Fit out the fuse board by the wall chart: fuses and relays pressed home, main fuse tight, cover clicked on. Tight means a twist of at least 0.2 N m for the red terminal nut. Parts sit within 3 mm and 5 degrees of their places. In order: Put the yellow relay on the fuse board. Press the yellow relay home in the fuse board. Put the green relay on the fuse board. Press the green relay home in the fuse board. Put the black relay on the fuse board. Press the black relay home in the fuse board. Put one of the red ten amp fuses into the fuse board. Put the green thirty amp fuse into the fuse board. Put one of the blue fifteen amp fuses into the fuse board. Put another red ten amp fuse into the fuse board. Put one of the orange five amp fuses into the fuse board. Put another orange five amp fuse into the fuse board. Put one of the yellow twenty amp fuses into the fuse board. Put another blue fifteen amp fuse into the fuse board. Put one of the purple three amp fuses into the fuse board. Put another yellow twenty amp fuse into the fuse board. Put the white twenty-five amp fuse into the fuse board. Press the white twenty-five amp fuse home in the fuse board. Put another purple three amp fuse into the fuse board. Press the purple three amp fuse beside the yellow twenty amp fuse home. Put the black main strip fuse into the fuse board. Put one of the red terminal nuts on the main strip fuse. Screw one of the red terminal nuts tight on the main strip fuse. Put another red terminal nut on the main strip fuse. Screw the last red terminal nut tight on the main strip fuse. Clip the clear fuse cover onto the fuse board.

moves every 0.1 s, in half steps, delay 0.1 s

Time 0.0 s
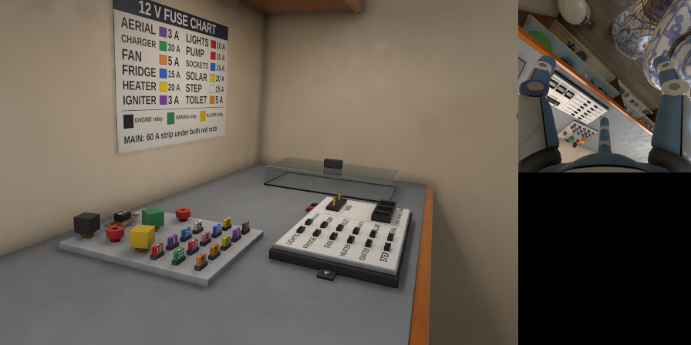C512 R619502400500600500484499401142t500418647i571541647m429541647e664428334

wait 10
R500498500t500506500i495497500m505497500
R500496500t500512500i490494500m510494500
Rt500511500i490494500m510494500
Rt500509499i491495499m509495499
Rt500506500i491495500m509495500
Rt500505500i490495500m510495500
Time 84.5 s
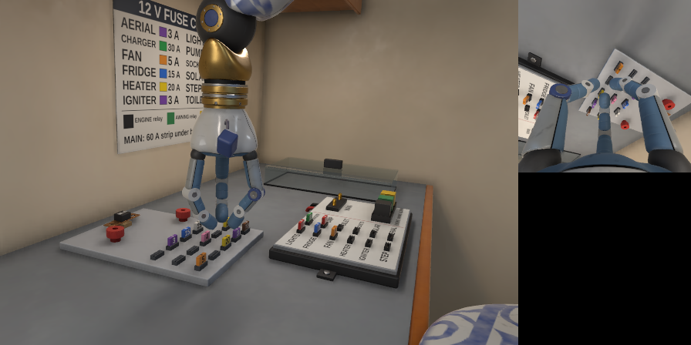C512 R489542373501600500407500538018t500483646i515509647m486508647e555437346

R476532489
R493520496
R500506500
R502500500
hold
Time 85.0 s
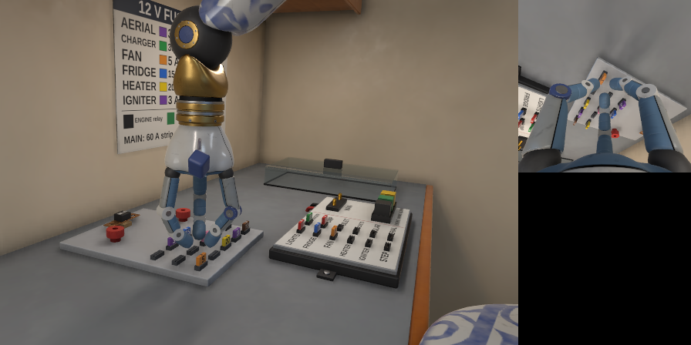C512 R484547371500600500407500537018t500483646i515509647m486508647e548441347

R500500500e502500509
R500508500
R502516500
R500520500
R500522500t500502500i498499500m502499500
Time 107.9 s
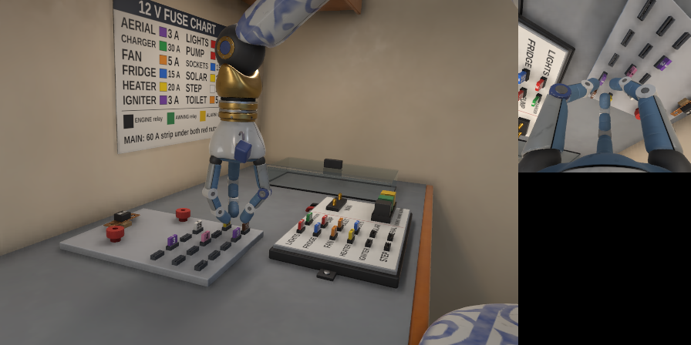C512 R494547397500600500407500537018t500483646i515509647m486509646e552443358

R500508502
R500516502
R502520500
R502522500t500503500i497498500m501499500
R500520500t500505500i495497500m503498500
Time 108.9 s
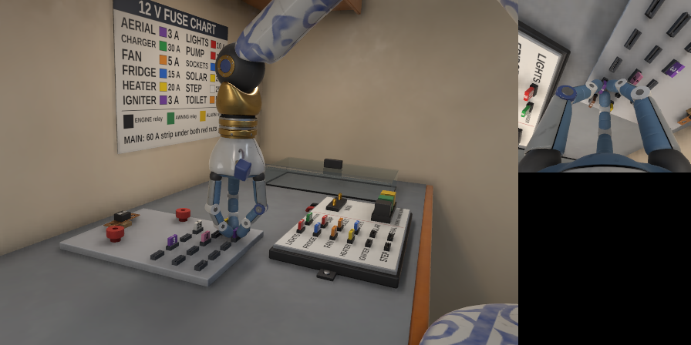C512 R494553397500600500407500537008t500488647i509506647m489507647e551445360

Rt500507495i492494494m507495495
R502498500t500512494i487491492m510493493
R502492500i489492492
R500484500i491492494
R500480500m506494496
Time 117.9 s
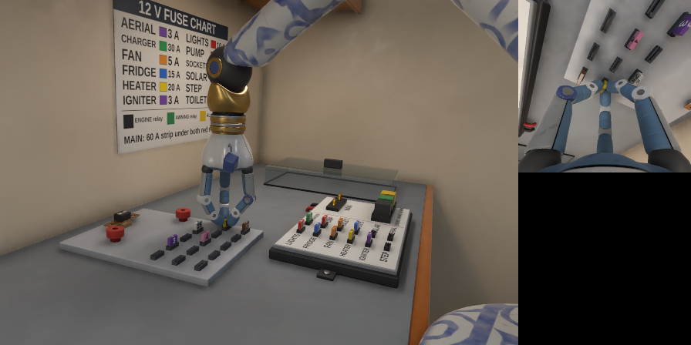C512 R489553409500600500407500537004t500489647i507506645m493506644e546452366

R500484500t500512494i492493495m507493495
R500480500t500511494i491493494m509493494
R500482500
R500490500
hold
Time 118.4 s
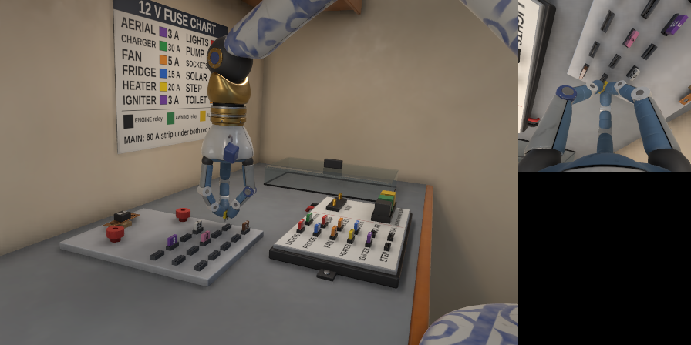C512 R489549409500600500407500537002t500489646i506506644m493506644e547451365

hold
R513490499t500514492i487490491m513491491
R529478496t500524484i475483478m525484479
R557464492t500532475i467478464m533479465
R580458488500502500500t500532475i467479464m533479465
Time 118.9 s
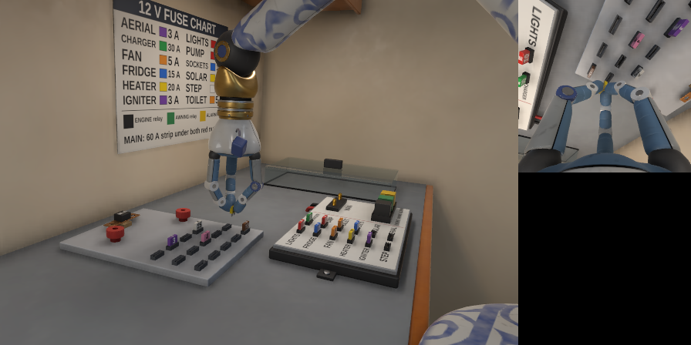C512 R493546408500600500407500537001t500490646i505505644m495505644e550448363

R603464487
R617478486498502498500
R622492485498504498500
R622498485
R624498485
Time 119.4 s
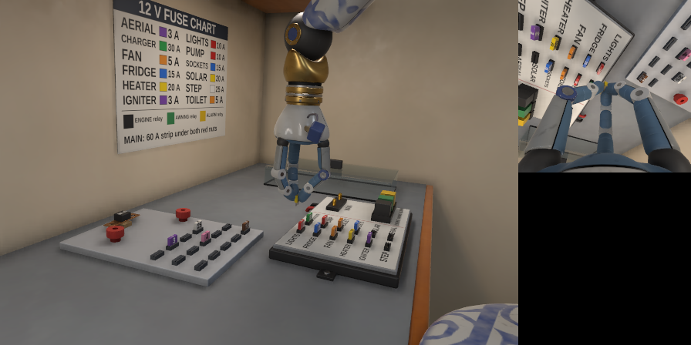C512 R522540405499600501408499539000t500491645i505506644m495506643e566436353

R622500485498502500500
R607510486498504498500
R586518490
R550526494
R523528497
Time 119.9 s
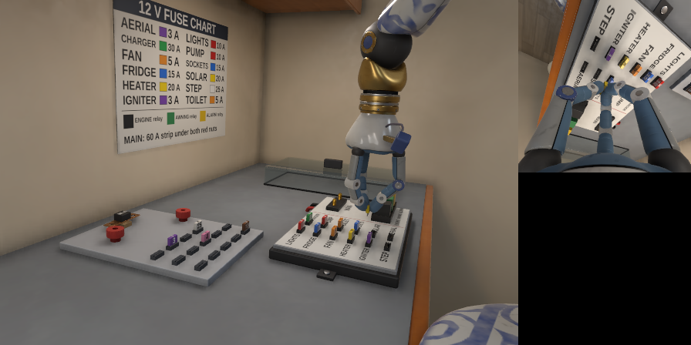C512 R549543402500600500409500541000t500491645i505506644m495506643e578430344

R506520499500500500500
hold
hold
hold
R500508500
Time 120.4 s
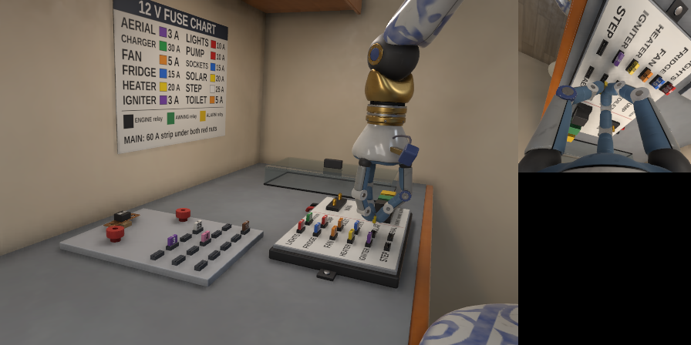C512 R551546401500600500409500541000t500491645i505506644m495506643e578431346

R500516500
R500518502
R500516502
R500514500
R500516500
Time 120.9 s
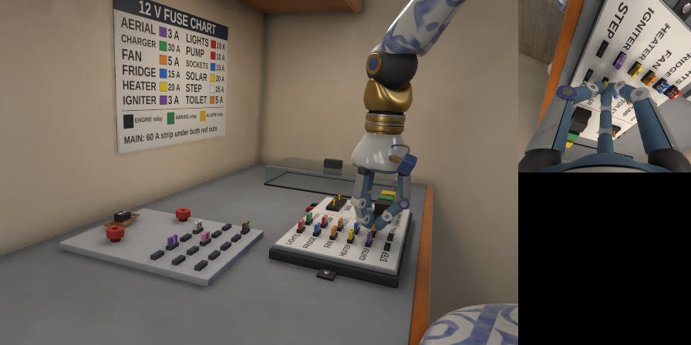C512 R551550402500600500409500541000t500491645i505506644m495506643e577431348

R500518500
R500520500
hold
Ri468478465
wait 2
R498506500t500517490i481487485m519487485
R498500500t500501500i499500500m501500500
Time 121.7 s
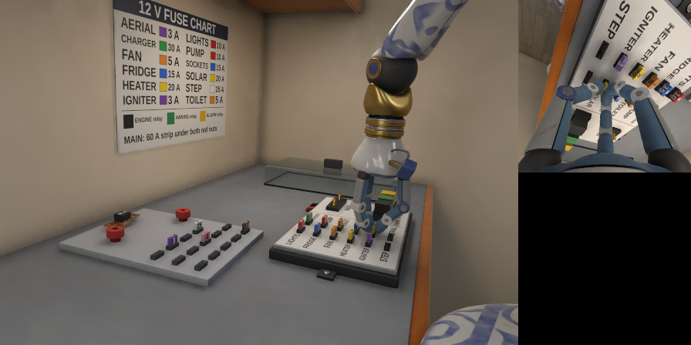C512 R551551402500600500409500541000t500491645i505506643m495506643e577432349

R498500500t500499500i500501500m500501500
Rt500499499i501501500m499501500
Rt500499499i501500499m499500499
Rt500499499i501501499m499501499
R500498500t500499499
R500484500
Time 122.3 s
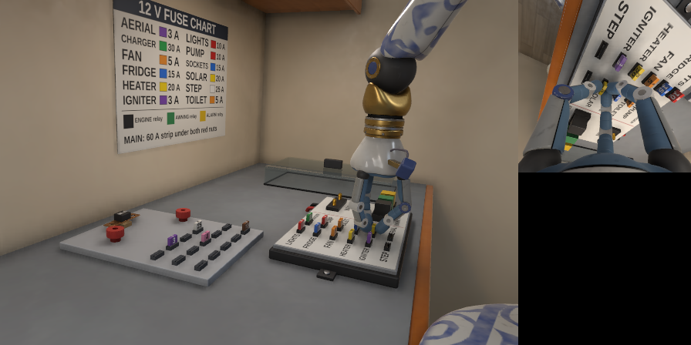C512 R551551402500600500409500541006t500487645i507508644m493508644e577432349

R498470502
R489458502t500500501i502500501m499500501
R473454500t500498502i504500502m496500502
R447468501500498500500t500497502i505500502m495500502
R420484503t500497501i505501502m495500502
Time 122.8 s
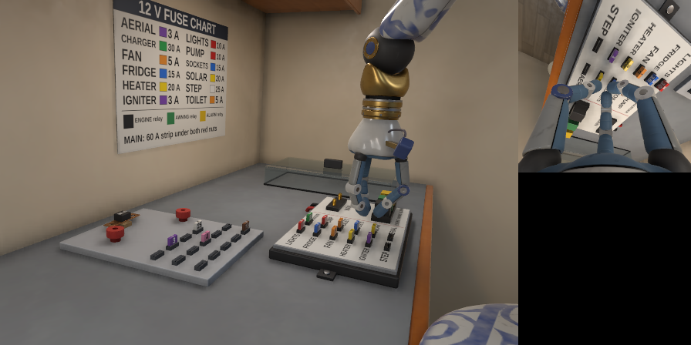C512 R548543402500600500409500541009t500486645i509508644m491508644e578430344

R397496505
R383500504500498500500t500498500m497501501
R380500505i502500501
R378500505500498502500i501500500
R378500505i501500500
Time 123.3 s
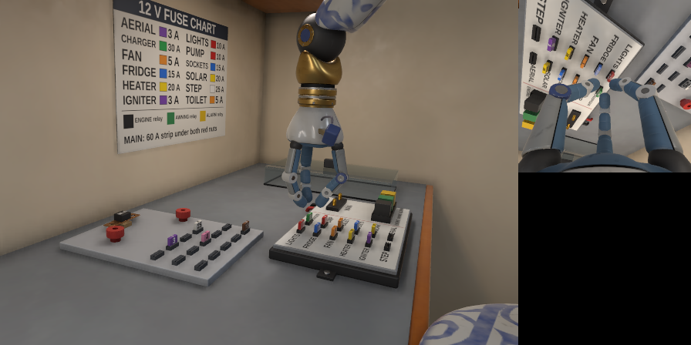C512 R521541402501600500408501540018t500483646i514509646m486509646e567435352

R380500505502498502500
R381502503
R385502504502498502500
R399510503
R422520504502498500500
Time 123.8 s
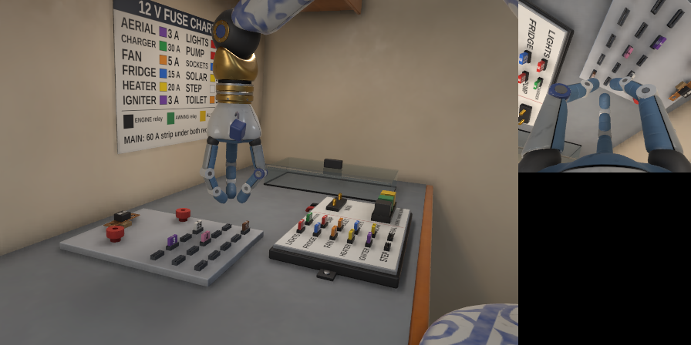C512 R489541403500600500408500538019t500482646i515509646m485509646e550446360

R453526502
R479528502
R494518501
R498506502500500502500
R500500500
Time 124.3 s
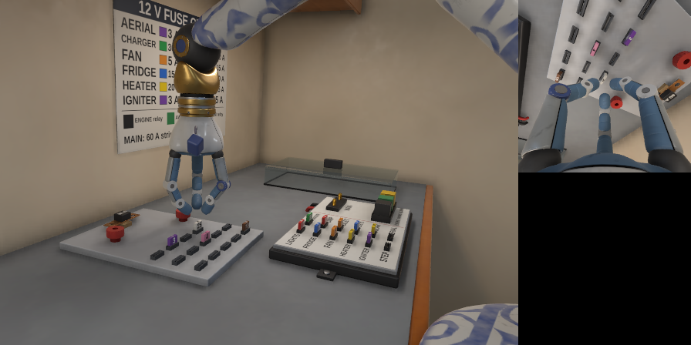C512 R477547403501600500407500537019t500482646i515509646m485509646e541454363

hold
R502500500
R500508500
R500514500
R502520498
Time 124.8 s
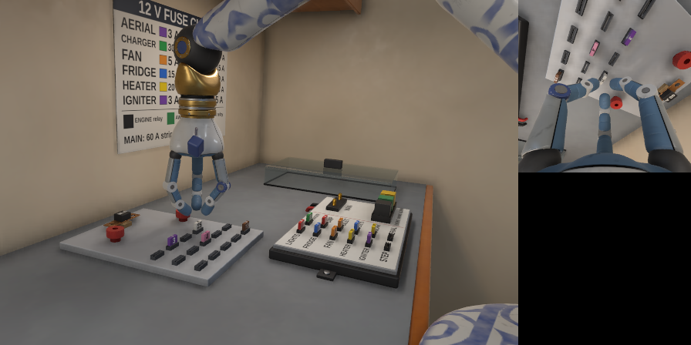C512 R477547403500600500407500538019t500482646i515509646m485509646e541454363

R502524498t500502500i498499500m502499500
R500522500t500504500i496497500m504497500
R500518500
Rt500504500i496497500m504497500
Rt500504500i496498500m504498500
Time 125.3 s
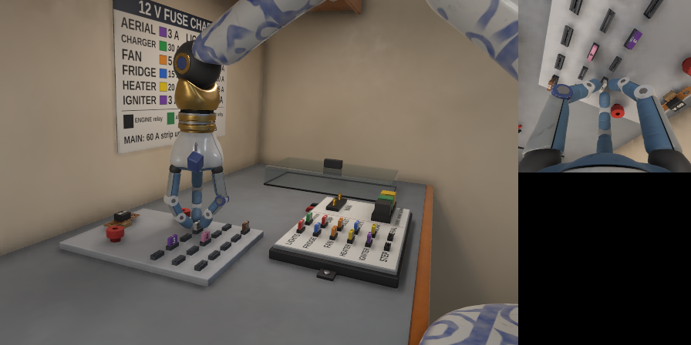C512 R477553403500600500407500537012t500486646i512507647m488507647e540456364

Rt500504500i495498500m504498500
Rt500502499i496498498m503498498
Rt500505497i492494495m508495495
Rt500509494i488491491m512492491
R500492500i489493492
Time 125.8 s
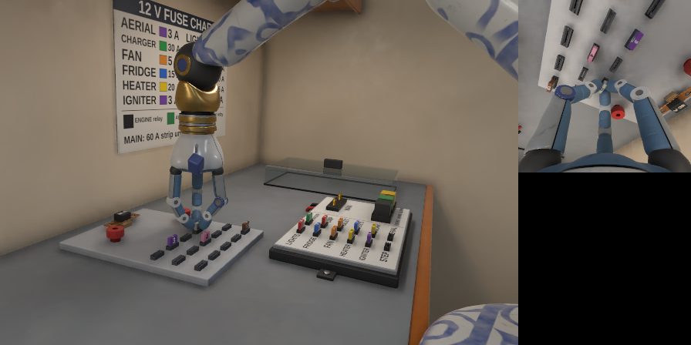C512 R477553403500600500407500538005t500488647i508505646m492506646e540456364

R500484500t500511495i490493493m510493494
R500480500
R500482500
R500490500t500510495
hold
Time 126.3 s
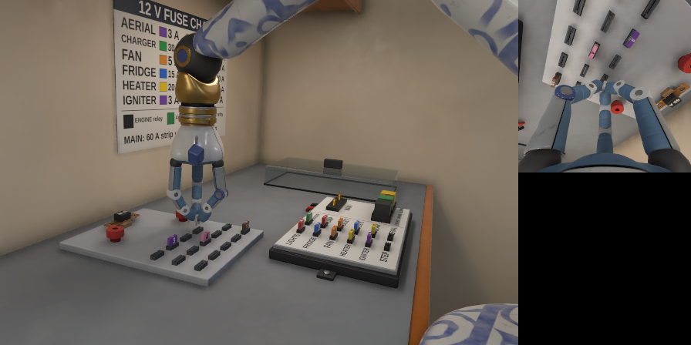C512 R477550403500600500407500538002t500488646i506505645m494505645e541455363

hold
R513490497t500514493i486491490m514491490
R530478494t500524485i474484478m525484478
R555462489t500532475i466479463m534479463
R579456484i466479463
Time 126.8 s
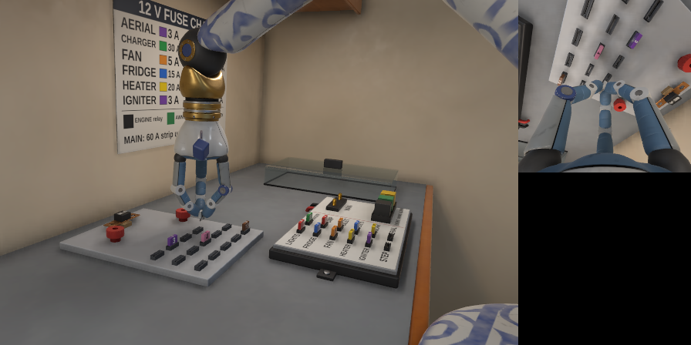C512 R480547403500600500407500537001t500489646i505505645m495505644e543452362

R603464477500502500500t500531476i466478463m534479463
R618480476
R624492475498502498500
R624496475
R624498475498504498500
